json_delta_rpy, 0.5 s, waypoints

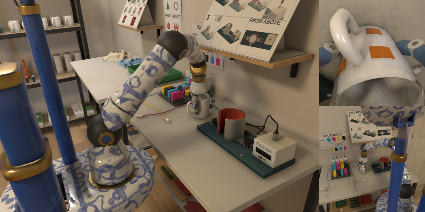R 571 193 42, 13 8 -99, 85 50 15, 74, tips 0 -45 146, 37 22 146, -40 24 146. Base. Camera -66 -675 561, 39 82 -43, 89 -46 -6

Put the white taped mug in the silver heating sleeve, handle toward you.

{"arm": {"position": {"x": -29.1, "y": -1.9, "z": 15.0}, "rotation": {"roll": -0.7, "pitch": -0.5, "yaw": 0.3}, "grip": 0.41, "thumb": {"thumb_x": 0.0, "thumb_y": 36.5, "thumb_z": -13.1}, "index": {"index_x": -41.0, "index_y": -24.0, "index_z": -21.5}, "middle": {"middle_x": 44.2, "middle_y": -27.8, "middle_z": -22.0}}, "base": {"forward": 0.1, "left": -0.1, "turn_left": 0.0}}
